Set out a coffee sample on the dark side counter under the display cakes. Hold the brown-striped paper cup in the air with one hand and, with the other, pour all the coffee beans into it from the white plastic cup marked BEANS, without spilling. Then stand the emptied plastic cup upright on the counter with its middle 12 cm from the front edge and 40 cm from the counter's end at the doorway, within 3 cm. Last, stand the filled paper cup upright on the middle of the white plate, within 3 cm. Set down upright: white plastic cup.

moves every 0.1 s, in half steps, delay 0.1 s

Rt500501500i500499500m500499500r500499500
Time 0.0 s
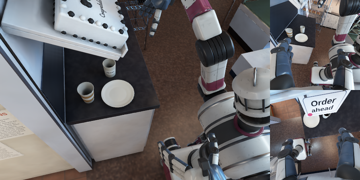C556 R523626423466594492488504599126t500425645i523574647m500574647r477574647e571606362 L543632291488539591597484520126t500576645i523426647m500426647r477426647e602645188

R501510502t500509500i500491500m500491500r500491500
R504524505499498503500t500509502i500498501m500498501r500498501
R506542508497494512500t500515504i500493502m500493502r500493502
R508558512495490522500t500502499i500497499m500497499r500497499e504502485
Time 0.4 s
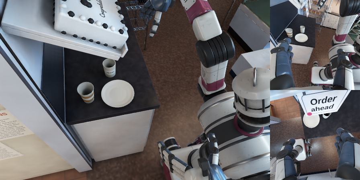C556 R523629424464593491487505599120t500432646i523569647m500569647r477569647e572606362 L543632291488539591597484520126t500576645i523426647m500426647r477426647e602645188

R508564512494486529500e489508485
R504562509493484532500t500497497e480510494
R501560506491484533500t500500498i500498499m500498499r500498499e478508506
R501562506491484533500t500502500i500499500m500499500r500499500e484502517
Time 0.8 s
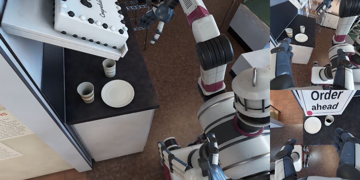C556 R524642425446582481475506597113t500434645i523565647m500565647r477565647e571607359 L543632291488539591597484520126t500576645i523426647m500426647r477426647e602645188

R498564505491484533500t500513503i500492502m500492502r500492502e481502525
R495566504491484533500t500501500i500499500m500499500r500499500e486498536
R489570501489484532500t500509501i500495501m500495501r500495501e496494546
R483574497489486532500t500515501i500492501m500492501r500492501e494496556
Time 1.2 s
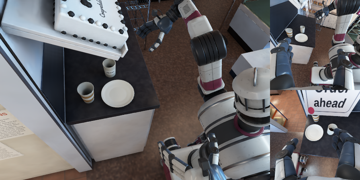C556 R523654426432567471464504593102t500441647i523560648m500560648r477560648e567608364 L543632291488539591597484520126t500576645i523426647m500426647r477426647e602645188

R479578492487486533500t500496498i500502499m500502499r500502499e469510561
R472582489487488533500t500492498e463516571
R462588485487490533500e466518578
R454590478487492533500e467522584
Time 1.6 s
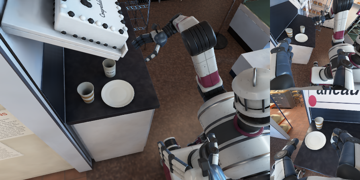C556 R517673424421543456453502588102t500440646i523560647m500560647r477560647e562609378 L543632291488539591597484520126t500576645i523426647m500426647r477426647e602645188

R447590472487498528500e462532578
R440588467489502523500e457538563
R434584463492508515500e454542542
R428578461494514510500e454542524
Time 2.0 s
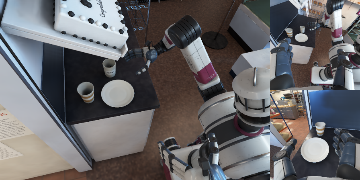C556 R505691417415522453451500587107t500437645i523562646m500562646r477562646e554615394 L543632291488539591597484520126t500576645i523426647m500426647r477426647e602645188

R425570458495518507500e455538504
R422566458496522502500e456536488
R417562456499526498500e458530469
R414558455502528495500e466524461
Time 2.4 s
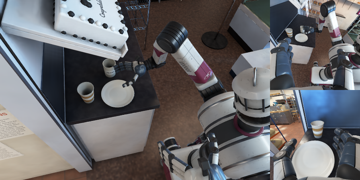C556 R488706409408517464464502593107t500437645i523562646m500562646r477562646e545624397 L543632291488539591597484520126t500576645i523426647m500426647r477426647e602645188

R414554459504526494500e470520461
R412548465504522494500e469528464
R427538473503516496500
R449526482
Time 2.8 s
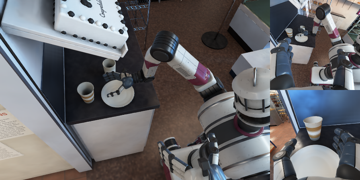C556 R472717402404520480480501598107t500437645i523562646m500562646r477562646e537630390 L543632291488539591597484520126t500576645i523426647m500426647r477426647e602645188

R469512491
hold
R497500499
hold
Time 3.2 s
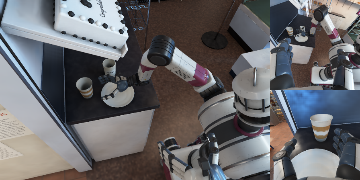C556 R465720400404521483483500599107t500437645i523562646m500562646r477562646e534633387 L543632291488539591597484520126t500576645i523426647m500426647r477426647e602645188

hold
R499500503
R497496512
R494492525500502500500
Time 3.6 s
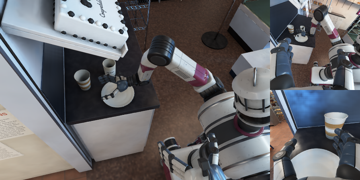C556 R465720401404521483483500598107t500437645i523562646m500562646r477562646e534633387 L543632291488539591597484520126t500576645i523426647m500426647r477426647e602645188

R479492539500508500500
R462496545500512500500
R444506531500512500500
R432512515502512499500t500506500i500495500m500495500r500495500
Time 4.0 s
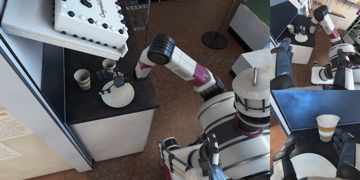C556 R459719409403521489488500599107t500437645i523562646m500562646r477562646e534634390 L543632291488539591597484520126t500576645i523426647m500426647r477426647e602645188

R428514501i500494500m500494500r500494500
R429514496500504500500t500506500i500494500m500494500r500494500
R438514496t500503500i500495500m500495500r500495500
R452512496
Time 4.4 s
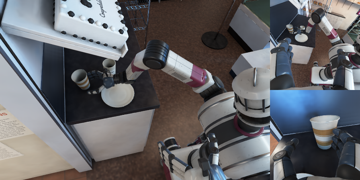C556 R444722409402521493493500600096t500442645i523556646m500556646r477556646e530640388 L543632291488539591597484520126t500576645i523426647m500426647r477426647e602645188

R467508496
R480504496t500499500i500498500m500498500r500498500
Rt500506501i500495501m500495501r500495501
Rt500501500i500499500m500499500r500499500
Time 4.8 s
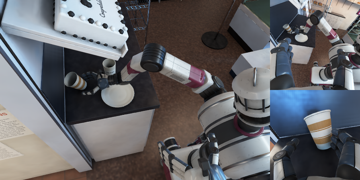C556 R437724409402521493493500600093t500443645i523553646m500553646r477553646e527644387 L543632291488539591597484520126t500576645i523426647m500426647r477426647e602645188

R500500500t500502500i500501500m500501500r500501500
hold
hold
R503500501
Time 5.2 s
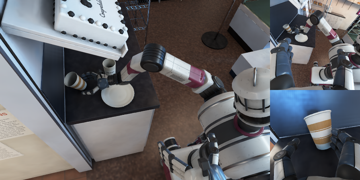C556 R437724409402521493493500600090t500445645i523552646m500552646r477553646e527644387 L543632291488539591597484520126t500576645i523426647m500426647r477426647e602645188

R505500502
R507500505500502500500
R508500507500504500500t500498500i500503500m500503500r500502500
R509500509500504500500
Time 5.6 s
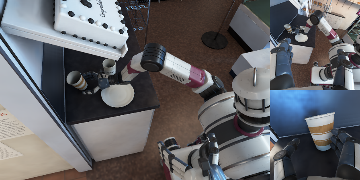C556 R438724410402521494494500600090t500445645i523553646m500553646r477553646e528643388 L543632291488539591597484520126t500576645i523426647m500426647r477426647e602645188

R509498509500504500500t500496500i500504500m500504500r500504500
R510498511t500492500i500507500m500507500r500508500
R510498511500504500500
R509498514
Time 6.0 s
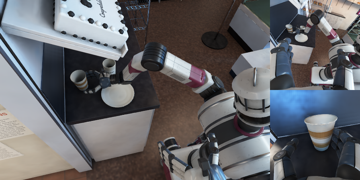C556 R440723412402521497497500600101t500440645i523559647m500559647r477559647e528643388 L543632291488539591597484520126t500576645i523426647m500426647r477426647e602645188

R506498513500504500500
R505498515500504500500
R505496515500504500500
R504496513500504500500
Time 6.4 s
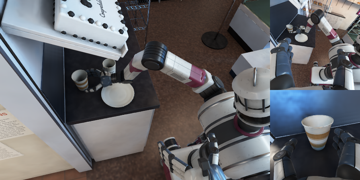C556 R442723415402521500499500600107t500437645i523561647m500561647r477562647e529642388 L543632291488539591597484520126t500576645i523426647m500426647r477426647e602645188

R503498512499504498500
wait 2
R500500500
hold
R498500501
R485502501501502502500
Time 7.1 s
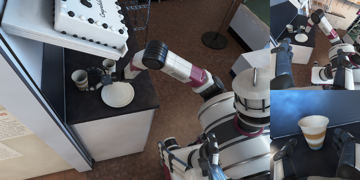C556 R442722417402522502502500600107t500436645i523561647m500561647r477562647e529641389 L543632291488539591597484520126t500576645i523426647m500426647r477426647e602645188

R471506500t500505500i500496500m500496500r500496500
R458510500499502503500t500506500i500495500m500495500r500495500
R453510503499504503500i500495500m500495500r500495500
R463508502i500495500m500495500r500495500
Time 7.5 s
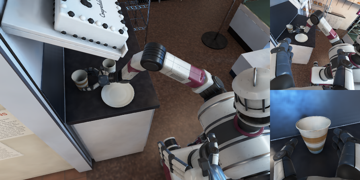C556 R437723417402520503503500600101t500440645i523559647m500559647r477559647e527644389 L543632291488539591597484520126t500576645i523426647m500426647r477426647e602645188

R478502500r500496500
R491500500t500502500
Rt500503500
Rt500504500i500496500m500497500r500496500
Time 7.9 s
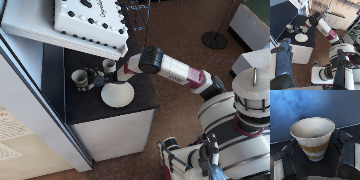C556 R431724417402520504504500600094t500442645i523554646m500554647r477554646e525648388 L543632291488539591597484520126t500576645i523426647m500426647r477426647e602645188

Rt500502500i500499500m500499500r500499500
Rt500504500i500497500m500497500r500497500
Rt500506500i500493500m500493500r500493500
Rt500511500i500488500m500488500r500488500
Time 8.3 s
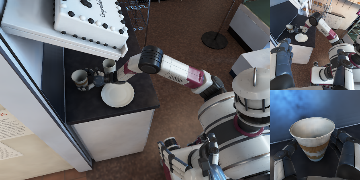C556 R431725417402520504504500600088t500446645i523551646m500552646r477552646e525648388 L543632291488539591597484520126t500576645i523426647m500426647r477426647e602645188

Rt500510500i500489500m500489500r500489500
Rt500508500i500495500m500495500r500495500
Rt500495500i500500501m500501500r500500501
Rt500498500i500499500m500499500r500499500
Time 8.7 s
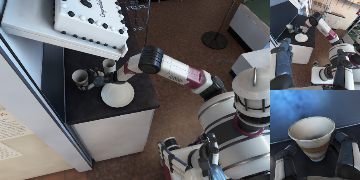C556 R431725417402520504504500600071t500454645i523542647m500542646r477542646e525648388 L543632291488539591597484520126t500576645i523426647m500426647r477426647e602645188

Rt500502500i500497500m500497500r500497500
Rt500508499i500493499m500493499r500494499
Rt500509500m500493500r500494500
Rt500509500i500493500r500494500
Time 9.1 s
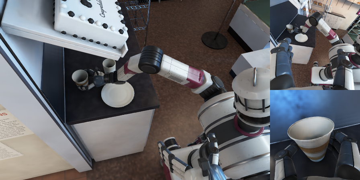C556 R431725417402520504504500600069t500453645i523540646m500540646r477540646e525648388 L543632291488539591597484520126t500576645i523426647m500426647r477426647e602645188

Ri500493500m500494500r500494500
hold
Rt500508499
R506494499
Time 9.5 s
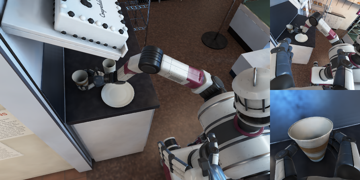C556 R431725417402520504504500600066t500454645i523538647m500538647r477538647e525648388 L543632291488539591597484520126t500576645i523426647m500426647r477426647e602645188

R516486497
R538472486500498500500
R559464479500494500500
R576460474500484500500t500505500i500497499
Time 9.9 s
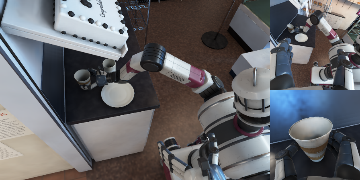C556 R437720415402520503503500600064t500456645i523538647m500538647r477537647e527644388 L543632291488539591597484520126t500576645i523426647m500426647r477426647e602645188

R588464471500474500500t500503501m500498500r500498500
R594468470498468501500t500501501i500499500
R595472472497464499500t500501500m500499500r500499500
R598476473497462499500t500503500
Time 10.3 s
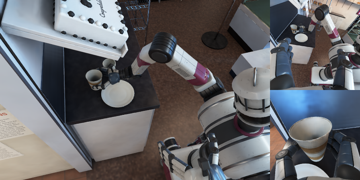C556 R456713409403520485485500599065t500455645i523537646m500537647r477537647e536632390 L543632291488539591597484520126t500576645i523426647m500426647r477426647e602645188

R599480475499462498500t500507500i500497500m500497500r500497500
R599484475499462498500i500496499r500497499
R600488477497462499500t500509499i500494499m500495499r500495499e523486525
R603492479497462499500t500508499e517494525
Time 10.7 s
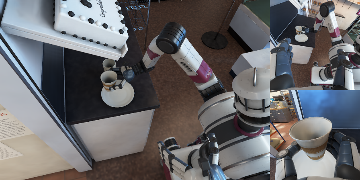C556 R477709403411521460460501591064t500456645i523537646m500537647r477537647e544625396 L543632291488539591597484520126t500576645i523426647m500426647r477426647e602645188

R602496482498462501500t500506500i500496500e515496531
R603500484498462501500t500504500m500497500r500497500e509504533
R603508488497462499500t500503500i500498500m500498500e503510534
R600518492499462498500t500502500m500499500r500498500e497520539
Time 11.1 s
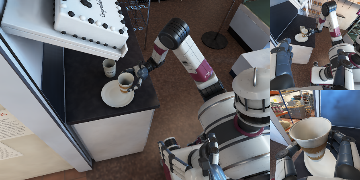C556 R500708399424520438437502578063t500456645i523536647m500536646r477536646e547624402 L543632291488539591597484520126t500576645i523426647m500426647r477426647e602645188

R599528493499464498500t500501500i500499500r500499500e492528544
R589540495497474499500e488538548
R572550497497484499500t500501500
R547552500t500503500
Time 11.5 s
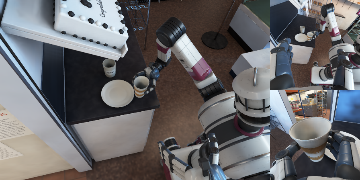C556 R519715397438520424423503564064t500455645i523537647m500536646r477536647e546629411 L543632291488539591597484520126t500576645i523426647m500426647r477426647e602645188

R528546502t500504500i500498500r500498500
R516536501502498499500t500505500m500498500
R506526499
R502518499
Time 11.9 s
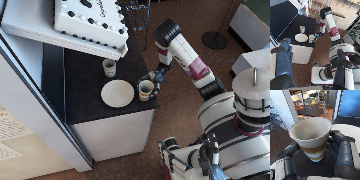C556 R525723397440520423421503562064t500455645i523537647m500537646r477536647e544637419 L543632291488539591597484520126t500576645i523426647m500426647r477426647e602645188

R500512500t500504500
hold
Rt500503500
Rt500502500
